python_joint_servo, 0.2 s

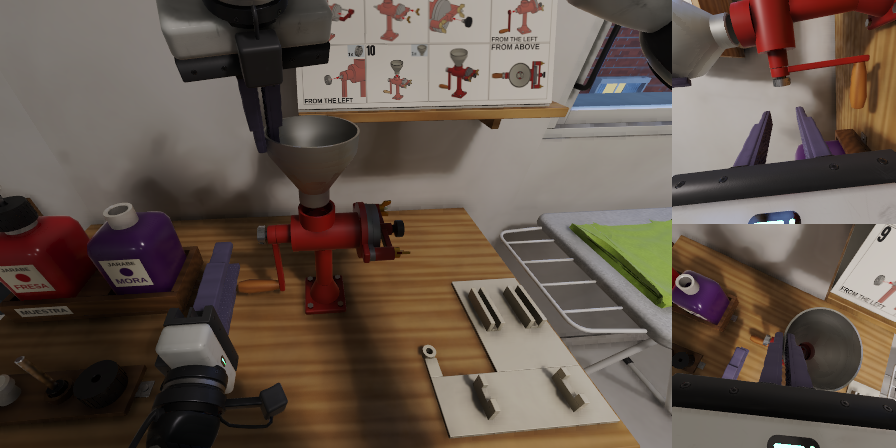R joints 120 6 -85 78 -90 91 -122, 528 44 333, 50 7 -86, 24 -97 6, 6. L joints -10 13 -34 133 -58 -43 -37, 488 125 160, 100 -2 8, 8 0 -100, 38. Torso joints 354. Base. Head -6 38. Camera 156 -8 478, 79 -8 -61, -10 -100 0
right.servo_j([2.098, 0.101, -1.478, 1.360, -1.563, 1.594, -2.124])
right.gripper.move(0.006)
left.servo_j([-0.170, 0.223, -0.597, 2.326, -1.018, -0.744, -0.651])
left.gripper.move(0.038)
torso.move(0.354)
base.move(0.000, 0.000, 0.000)
head.move(-0.099, 0.660)

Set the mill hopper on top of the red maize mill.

right.servo_j([2.091, 0.103, -1.497, 1.403, -1.583, 1.591, -2.098])
right.gripper.move(0.000)
head.move(-0.099, 0.662)
